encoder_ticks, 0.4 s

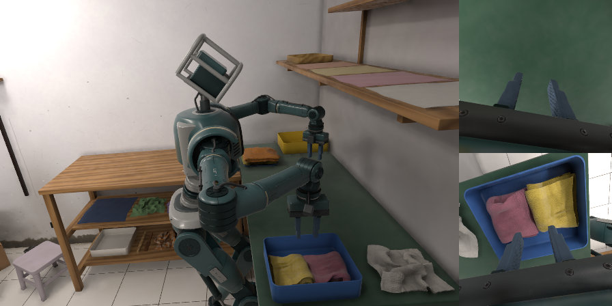R joints 91 95 -92 130 -91 89 -49, 299 -383 171, 0 0 -100, -100 10 0, 40. L joints 94 33 -95 84 94 -87 -89, 524 162 182, 0 0 -100, 64 -77 0, 41. Torso joints 389. Base. Camera 46 -1083 723, 5 93 -36, 99 -8 -7
3084,3128,996,3527,1013,3064,1486,40,3121,2425,964,3009,3116,1056,1034,41,389,0,0,2048

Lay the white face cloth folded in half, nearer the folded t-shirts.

3084,3129,996,3526,1013,3062,1484,40,3121,2423,964,3009,3116,1055,1035,41,389,5,-39,2004
